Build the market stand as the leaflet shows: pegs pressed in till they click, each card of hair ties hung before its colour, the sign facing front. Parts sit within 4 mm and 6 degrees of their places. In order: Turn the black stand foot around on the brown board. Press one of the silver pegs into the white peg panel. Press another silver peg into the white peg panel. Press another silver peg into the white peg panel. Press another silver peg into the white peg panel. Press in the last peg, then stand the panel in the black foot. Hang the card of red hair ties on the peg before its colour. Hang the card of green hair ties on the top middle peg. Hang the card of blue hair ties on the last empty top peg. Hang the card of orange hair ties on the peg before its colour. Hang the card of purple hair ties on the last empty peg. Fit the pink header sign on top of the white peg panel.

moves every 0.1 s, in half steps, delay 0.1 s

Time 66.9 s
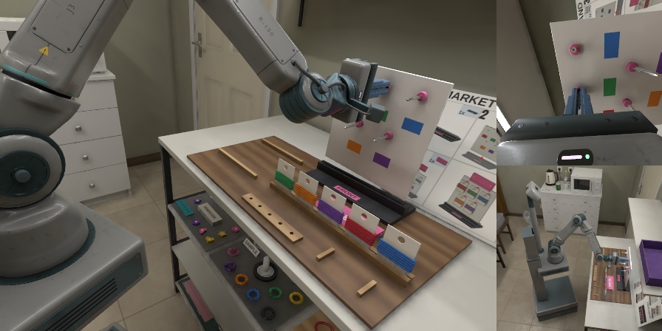C527 R575531407582500557497600504004e460473382

hold
R500498500
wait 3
R497500499
R493502499500498500500
R493504499
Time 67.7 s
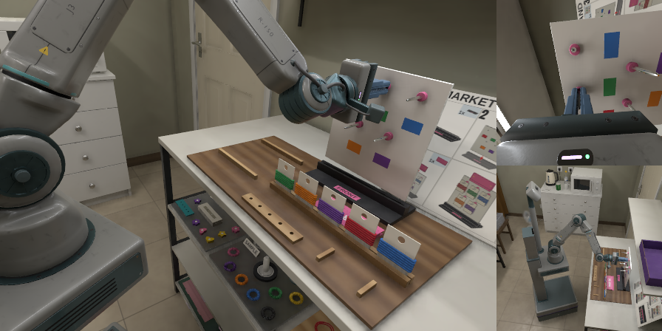C527 R574531407582500557497600504004e460473382

R495506498502498499500
R495508498
R497510499
R500508500
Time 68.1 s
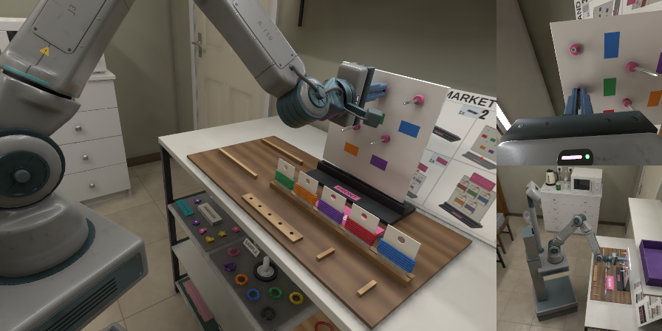C527 R573533406581500558497600504004e460473382

R502508499
R503506496
R504504494
R504504494
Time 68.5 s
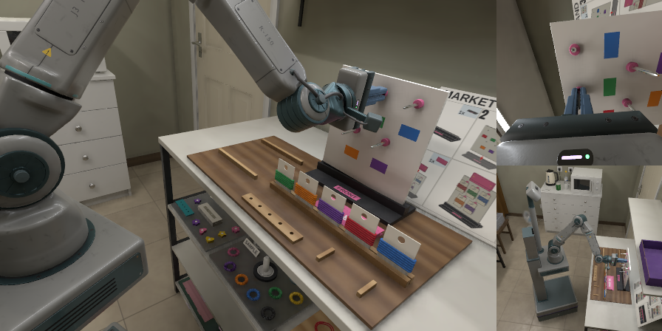C527 R573534406581500558497600504004e461474382

R504506496
R503508496
R501508497
R500508500
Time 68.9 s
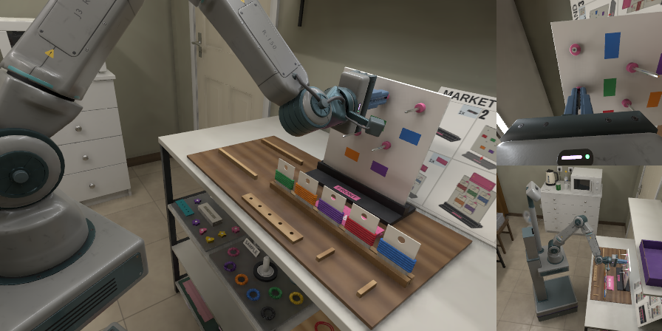C527 R574536405581500558497600504004e463475383

R499508503497500499500
R496508506
R496506506498500496500
R497504508498500496500
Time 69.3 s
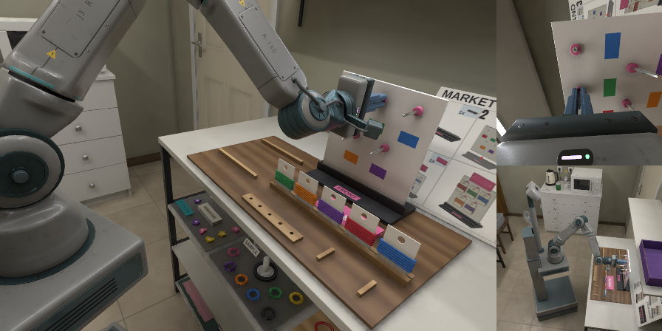C527 R574538406581500558498600503004e464476383

R497504508
R495504509497500499500
R495506509
R496504506499500498500
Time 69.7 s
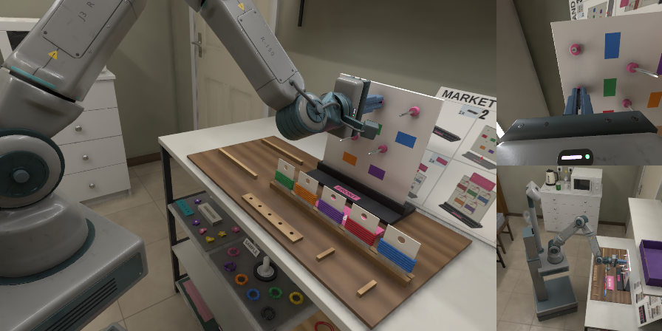C527 R573539408581500558499600501004e463477385

R499502503
hold
hold
hold
R506500504497500504500e496502506
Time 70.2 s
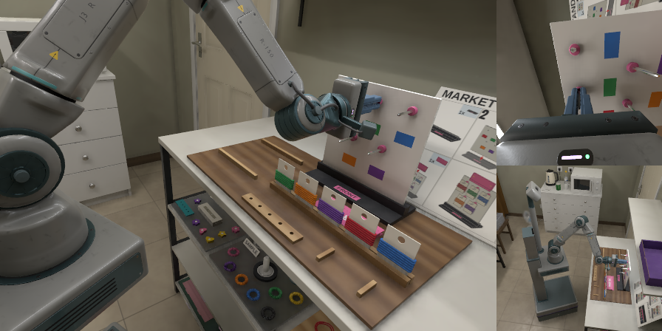C527 R573539408581500559500600501004e464477385

R512500507495500507500
R511500508
R509500505497502504500
hold
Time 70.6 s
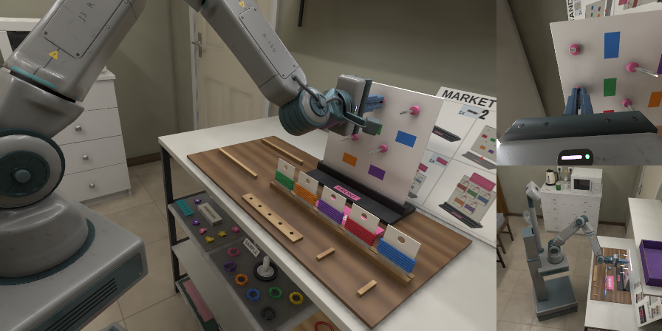C527 R575539410581504559497600498004e463477386

hold
R496500496501500497500
R492500493503500496500
R489500492504500496500
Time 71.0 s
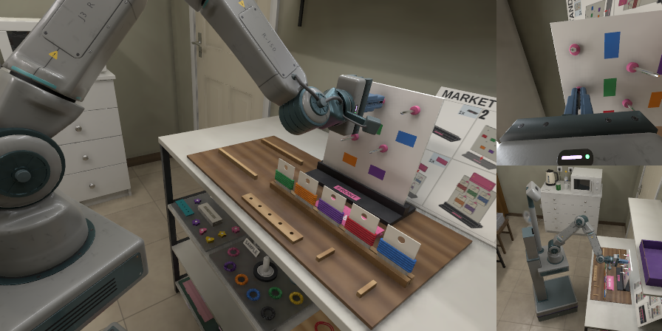C527 R575539410581503558497600498004e463477386

R492500493503500496500
R496500496501500497500
R499500498500500500520
R500502500500500500500
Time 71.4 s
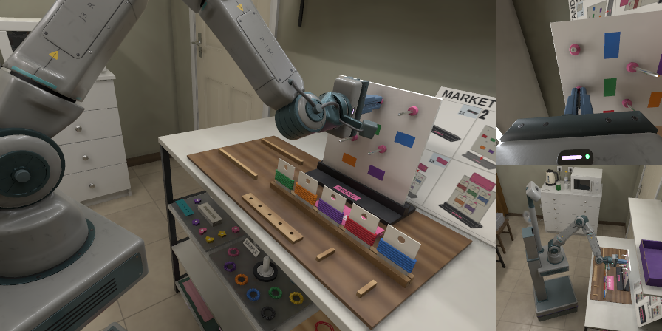C527 R573539408581501558499600500004e463477386

hold
hold
hold
hold
R490500494494500510506
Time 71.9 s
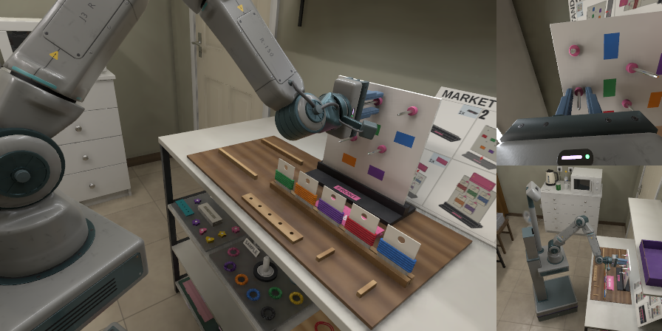C527 R573540408581501558499600500024e463477386

R477502485486500518514
R466500477483500524500
R463504476481500529509
R463504474478500533500
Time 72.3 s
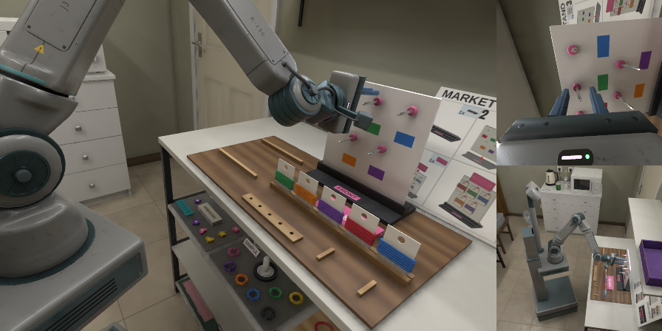C527 R568540405580517557485598490047e457471381

R461504470477498529504
R470506470474494515500e468476467
R480512469472490503503
R489518472471486492500
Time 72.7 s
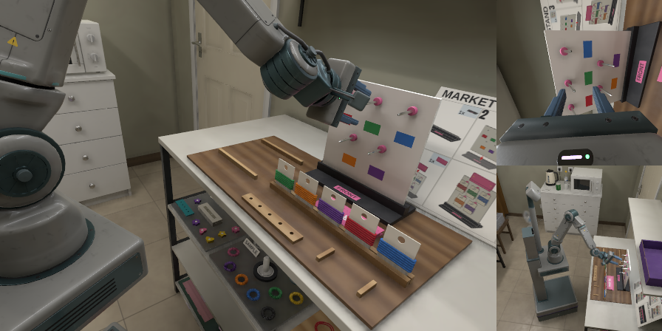C527 R561541399574540554471592473054e448463371

R494518470471482486500
R495518471470482484500
R496518473471482483504
R496518473471482483500
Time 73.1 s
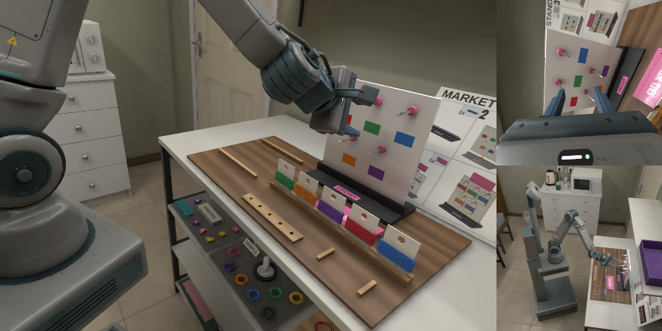C527 R559545393572545554484585450058e448463370

R495518471471482483500
R495518471472482485500
R495518471472482485505
R497518470471482483500
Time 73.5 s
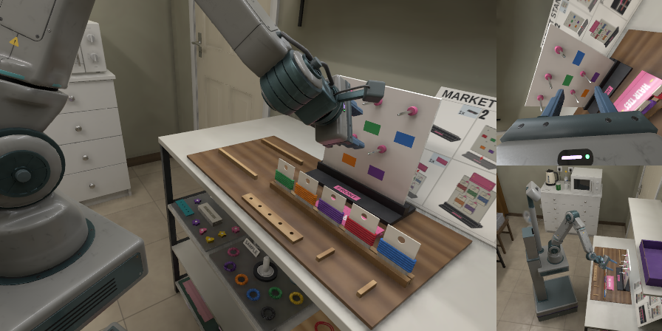C527 R558549386570547554502574432063e451464371

R497520470471482483500e512510514
R495526467472484485500
R497534466471482486500
R497538462471482486500
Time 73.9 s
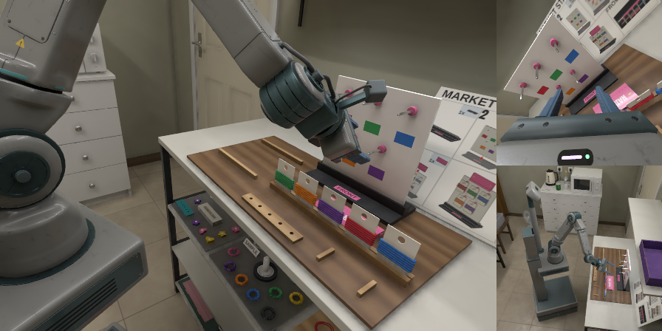C527 R557554380568551553520556420063e453466373

R498542456471482486500
R497544457471482486500
R497546457471482486500
R497546457471482486500
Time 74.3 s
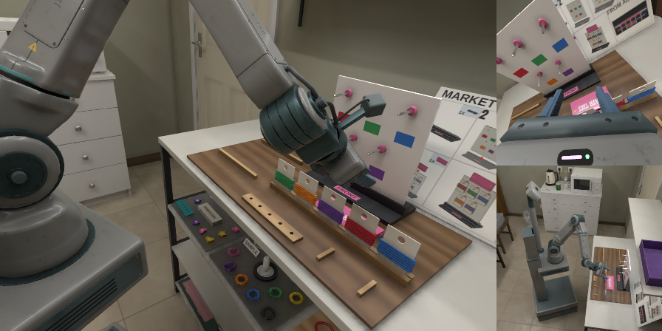C527 R556563371567555550537535414063e460471376

R498544456471482487500e540532518
R498544456471482487500
R499542458471484487500
R498534465477486489500
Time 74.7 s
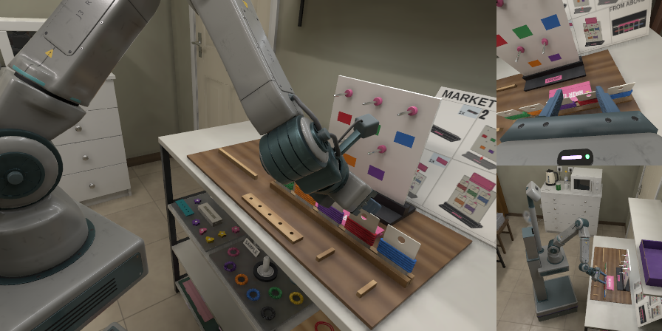C527 R555573361566559547551512415063e469477379

R499526476482490491500
R500514487491494495500
hold
hold
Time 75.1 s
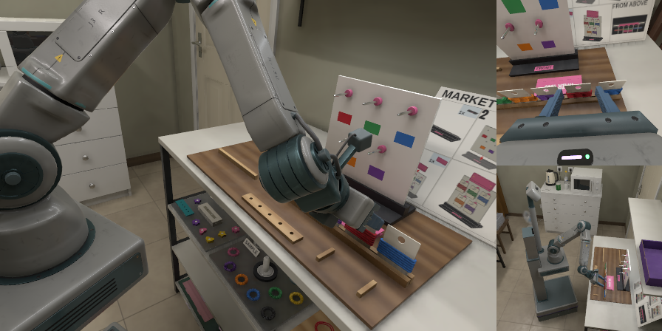C527 R555577357565561545557500418063e474482380

hold
hold
R512512510
R524524522501500497500
R530530525
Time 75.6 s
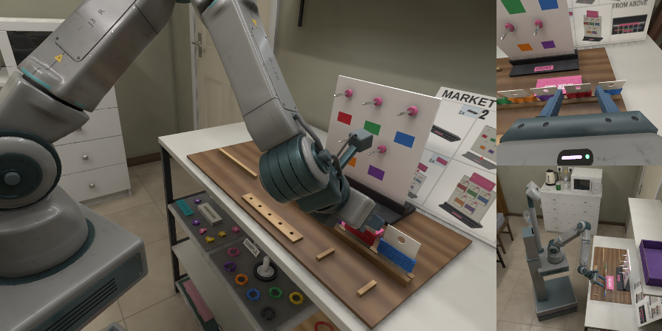C527 R556578358565561545557500418063e475483380

R523526520
R512514512
R504504504
hold
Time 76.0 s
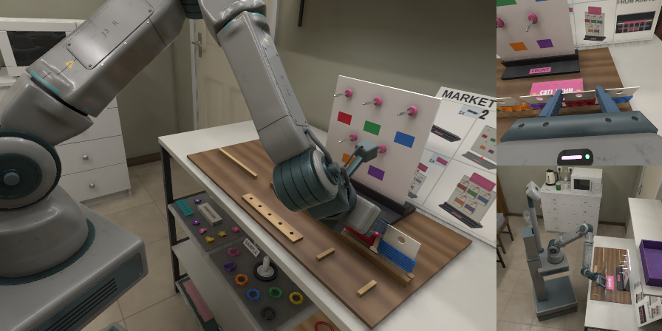C527 R561583362566560546557500418063e479487382

R500500500500500500497
hold
hold
R500500500500500500497
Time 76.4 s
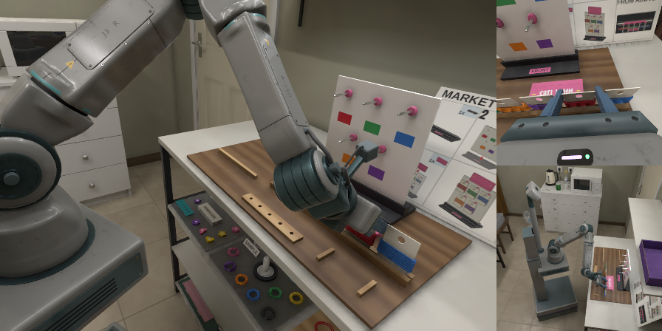C527 R561583362566560546557500418060e479488382

hold
R500500500500500500497
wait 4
R501476502e487488502
R504450503e472472498
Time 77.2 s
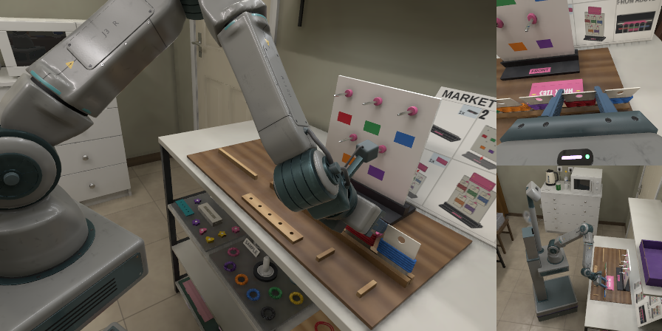C527 R561583362566560546557500418058e479488382

R512426510e460460491
R519418520e453458490
R513418540e445458496
R501426560e436458502
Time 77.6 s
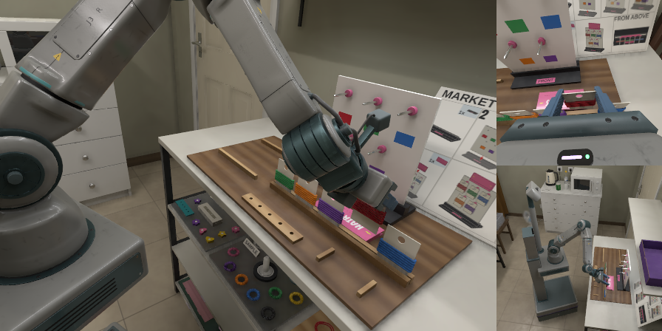C527 R564570364566560546557500418058e471480381

R484440577502500499500e430462508
R474454587
R467462592502498499500
R465462591
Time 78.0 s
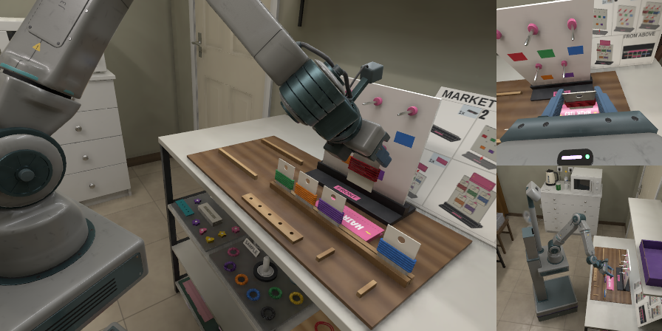C527 R561556379566559546557500418058e456472383

R466462590e435474499
R466462590501500497500
R466464590
R470464584
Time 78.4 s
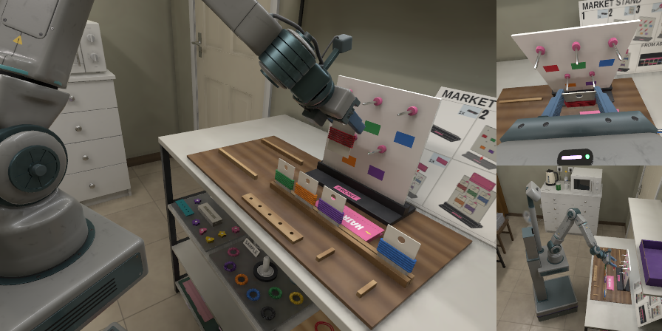C527 R554548399567558547557500418058e442466382

R476470570
R481478552e476494496
R489488528502498499500
hold
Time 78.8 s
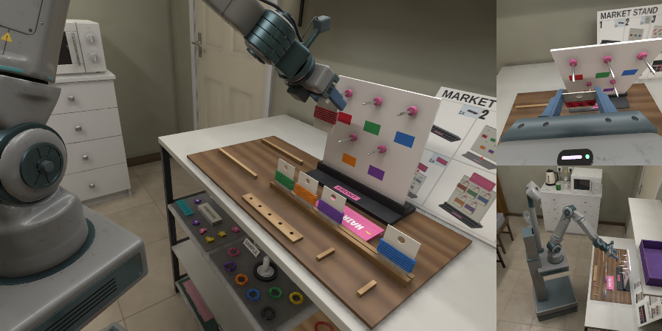C527 R549542414567558547557500418058e434463380

hold
hold
hold
R515500508500502500500
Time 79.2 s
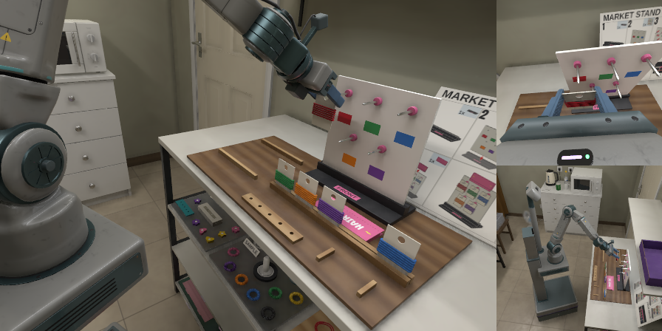C527 R549541415567557548558500418058e434463380

R531500518502502499500
R537502526502502499500
R537498524
R531498523
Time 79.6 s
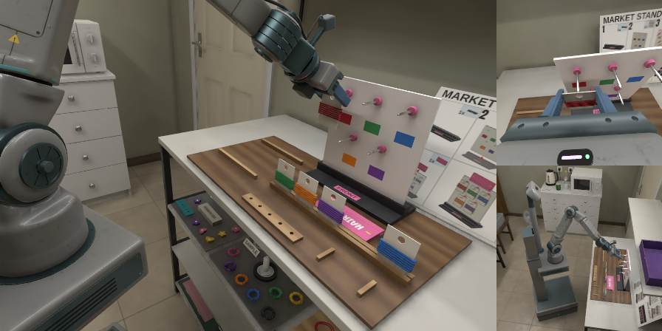C527 R555541419568556547557501418058e438467386

R529500522
R521502514
R510502506500500500508
hold
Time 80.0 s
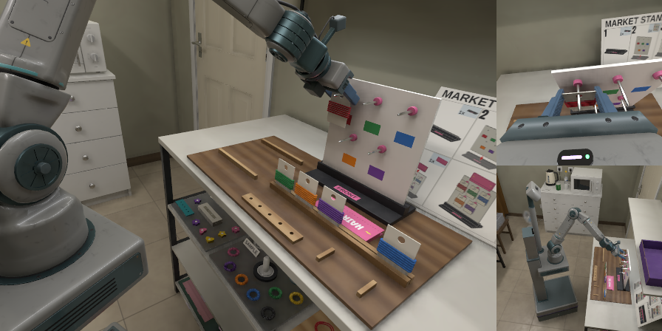C527 R560542423568557547557501418058e441469389

hold
hold
hold
hold
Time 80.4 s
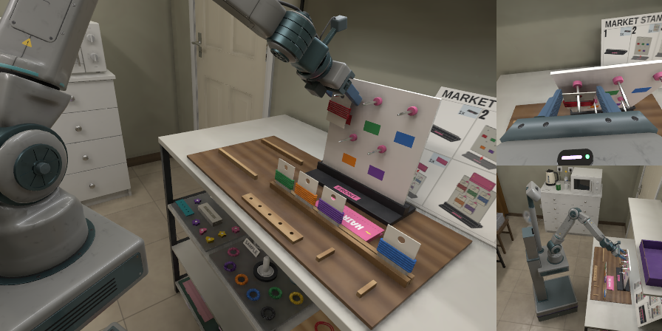C527 R560542423568556547557501418066e441469389

hold
R479500486
R458498469e469476473
R445496460e461470461
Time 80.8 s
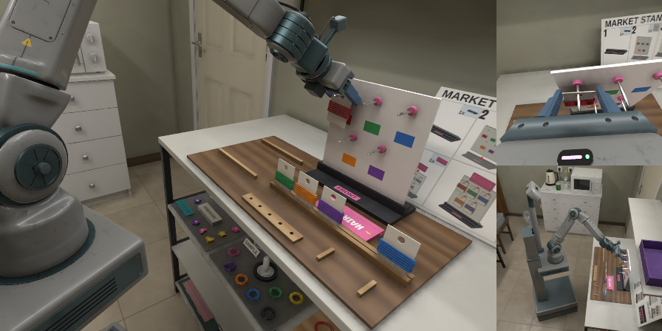C527 R559542422568557547557501418066e440468388

R443502461e462470454
R447524464e471480468
R446548467499500503500e480494492
R446570473497500504500e486506518
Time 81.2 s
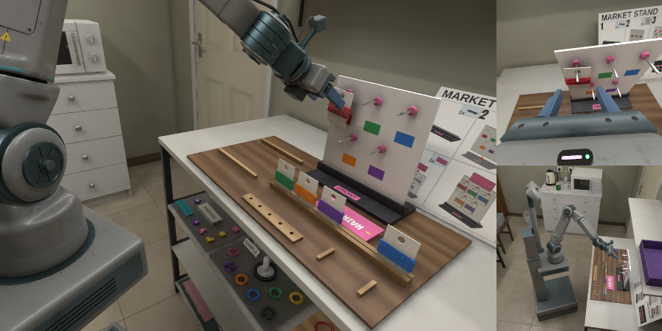C527 R547543414568556547557501418066e433463380

R447578475e494516537
R447582475499498503500e500524549
R448580476497498504500e502528555
R449578478497500504500e503534556
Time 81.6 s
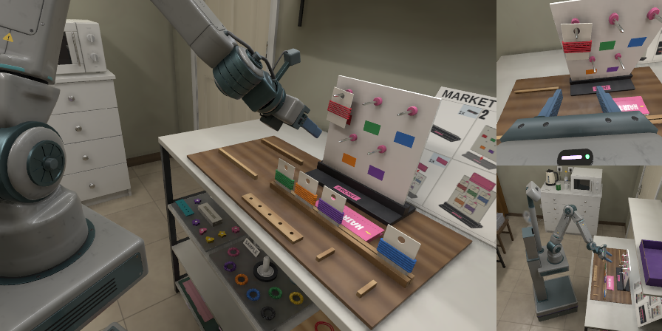C527 R535559408567558547557501418066e431466387

R452574479497502504500
R460562482
R471546487498500501500
R486524494498500501500
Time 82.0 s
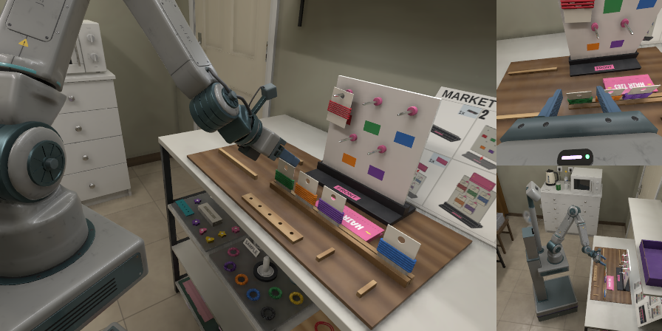C527 R525574404566560546557501418066e432473398

hold
R500500500
hold
hold
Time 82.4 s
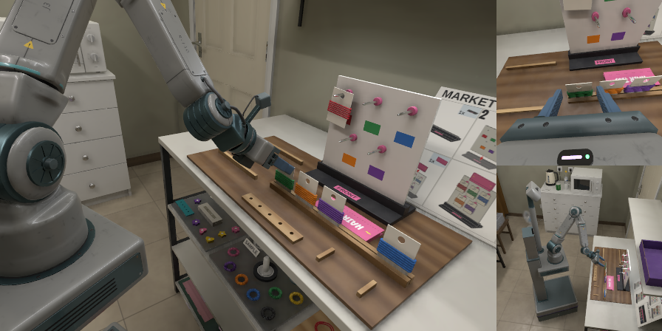C527 R523577403566561545557500418066e433475401

hold
R514512511501500497500
R528524520502500495500
R532528524502500495500
R528524520502500495500e520542541
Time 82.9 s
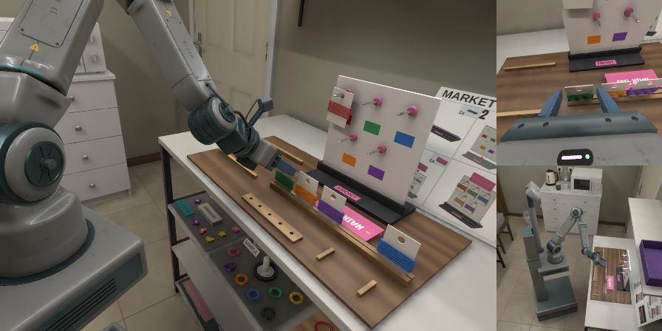C527 R526580405567559546557500418066e435479405

R516514510e511530528
hold
hold
R500500500502500499497
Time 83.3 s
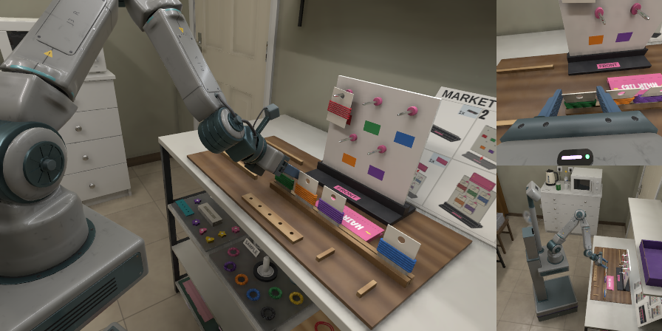C527 R530583408568557546557499418066e438484410

hold
R500500500500500500497
hold
R500500500500500500497
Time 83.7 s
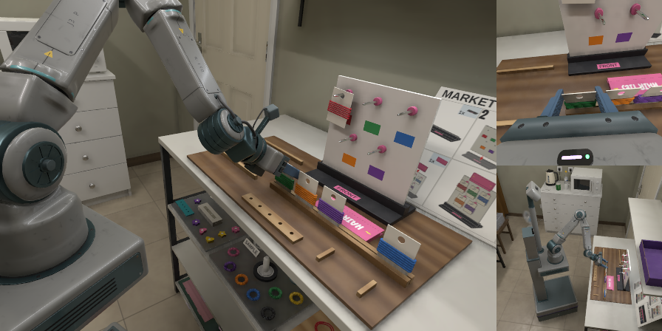C527 R530583408568557546557499418060e438485410

R500500500
R500500500500500500497
hold
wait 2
R500474500
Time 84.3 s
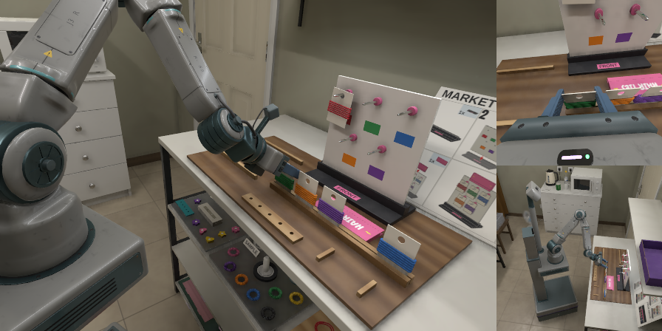C527 R530583408568557546557499418058e438485410

R503448501
R512424507
R527416514e473440431
R544414507e487448428
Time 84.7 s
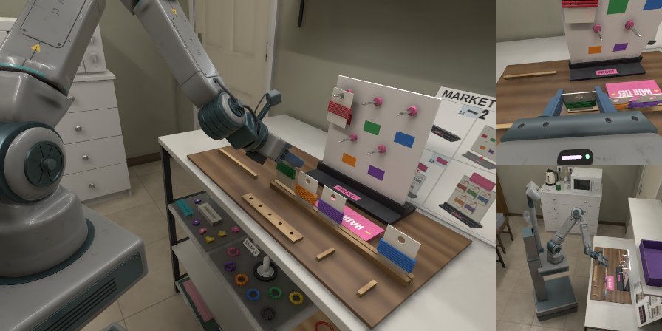C527 R531574409568557546557499418058e434476402

R557416494e507456429
R570424479501498502500e525468438
R577432471
R578438468
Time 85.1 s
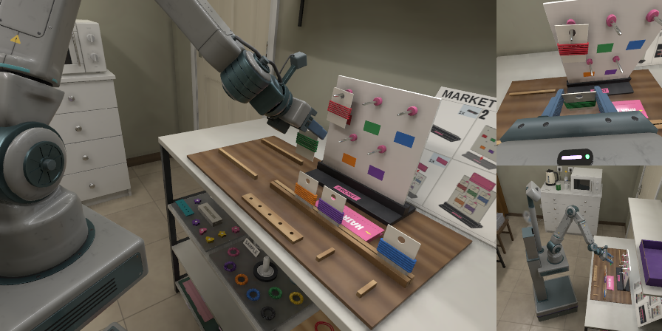C527 R543556408568557547557500418058e435467388

R573440468502498499500
R558450473e530504489
R544464481
R522482491
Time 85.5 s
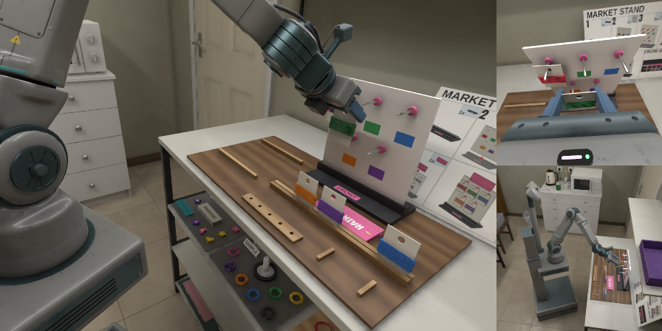C527 R558544401567557548558500419058e443466382

R507494496
hold
hold
hold
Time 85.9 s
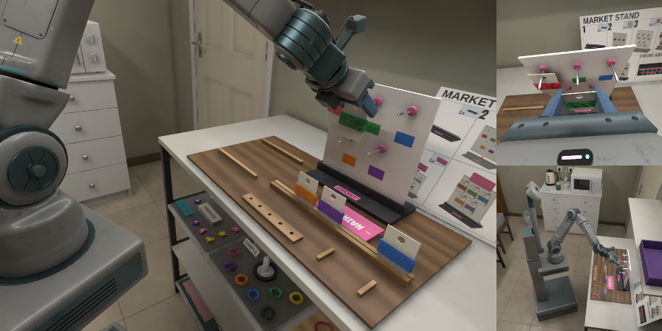C527 R561541400567557548558500419058e444466382

R512500510504504494500
R525500519506506490500
R533500526
R534498523
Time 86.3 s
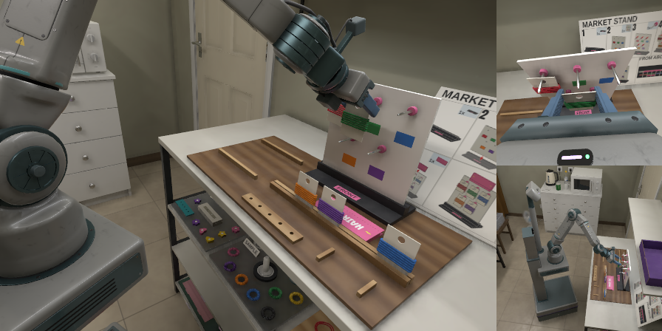C527 R563541402570553548556500417058e445468384

R531498523502500499500
R529500523
R521502514
R510504506500500500508
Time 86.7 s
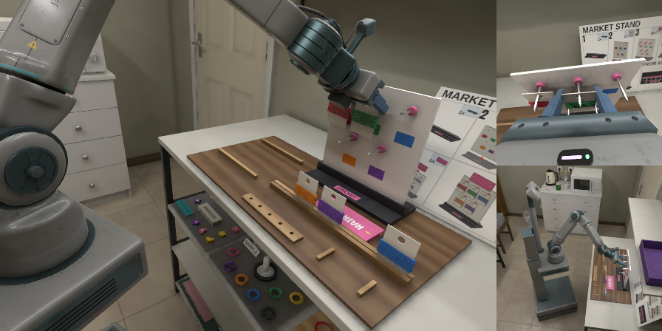C527 R570541407571552548556501417058e450471388

hold
hold
hold
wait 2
R479500484e484490495
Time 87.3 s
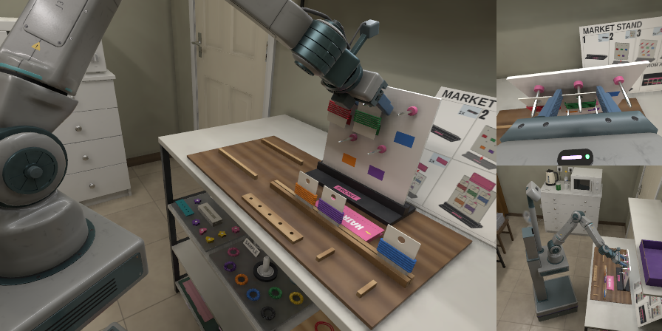C527 R572542408571552548556501417066e451472388

R458498469
R446496462
R447500457
R464516444498500501500
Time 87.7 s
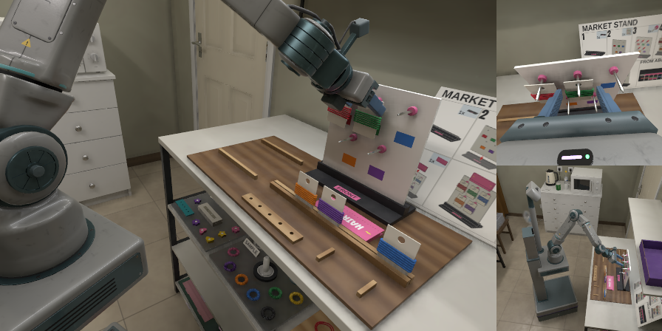C527 R564541402571552548556501417066e446468385

R483532430497500504500e513500491
R502546423
R509552420497500504500
R512552416497500504500
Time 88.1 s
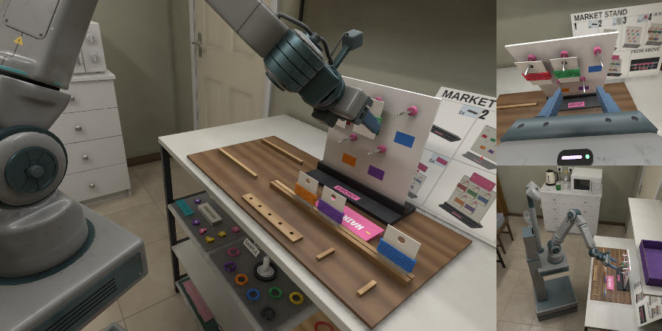C527 R559547389570554547556501417066e447467381

R512554416497498504500
R512554416497498504500
R512554416497500504500e571538494
R513554418497500504500e572542491
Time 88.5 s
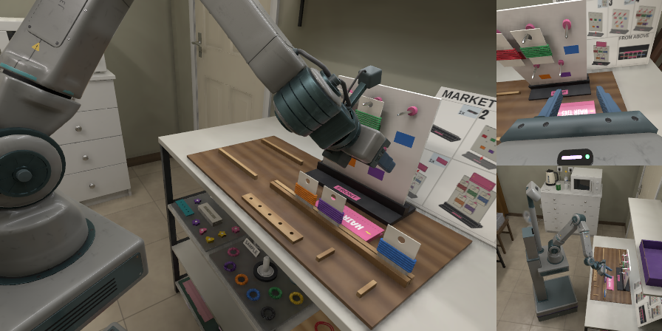C527 R562559370568556547557500418066e461473380

R514554420497500504500e572544482
R516552419497500504500e569544477
R514550424497500504500
R513542440496500502500
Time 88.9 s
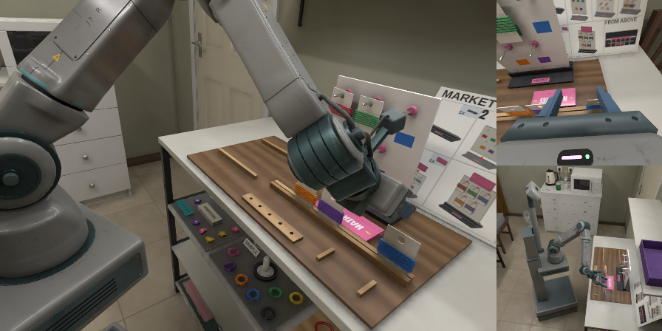C527 R564570353566559546557501418066e476482377

R509530455
R504516476498500501500
hold
hold
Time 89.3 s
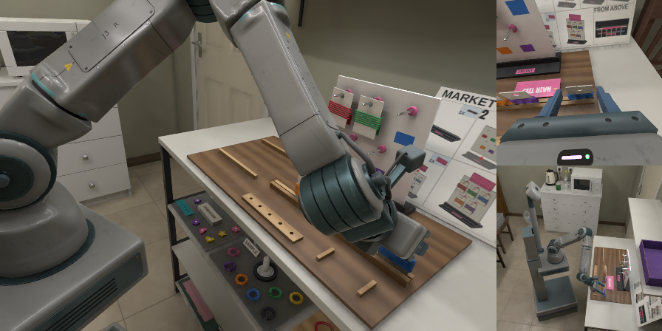C527 R566577343566560545557500418066e485488372

hold
hold
R512512510
R523526520
